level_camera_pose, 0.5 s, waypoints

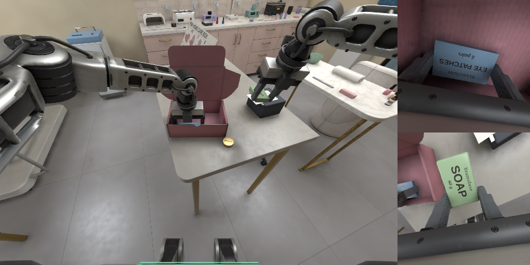R 210 261 385, -11 96 24, 99 10 4, 46. L -40 415 394, 0 100 7, 100 0 2, 94. Base. Head 0 49. Camera 434, 0 75 66, 100 0 0
R552565346489596524599510504046 L490604349500600507600500502094 B500500500 E500500

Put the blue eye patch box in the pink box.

R552565346489596524599510504043 L490601348500600507600500502107
